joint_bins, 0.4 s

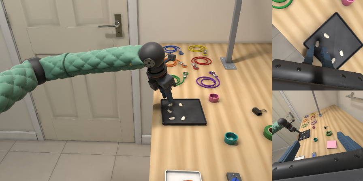R joints 49 58 -25 123 -92 52 5, 731 -229 288, 57 77 -29, 78 -62 -11, 110. L joints 68 58 -61 114 -113 90 50, 779 325 53, 35 0 -94, 0 -100 0, 21. Torso joints 583. Camera 264 -307 584, 43 73 -53, 85 -53 -4

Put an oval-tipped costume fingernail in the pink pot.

128 128 128 128 128 128 128 255 123 124 125 120 122 122 126 39 128
